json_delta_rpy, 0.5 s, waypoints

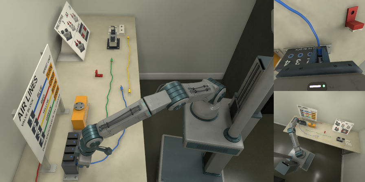R 641 449 58, 31 8 -95, -19 98 2, 16. Base. Camera 360 853 976, 8 -70 -71, -99 -15 4

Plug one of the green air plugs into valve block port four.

{"arm": {"position": {"x": -5.3, "y": -4.9, "z": 12.0}, "rotation": {"roll": 0.0, "pitch": -0.1, "yaw": -0.2}, "grip": 0.21}, "base": {"forward": 0.2, "left": 0.0, "turn_left": 0.0}}
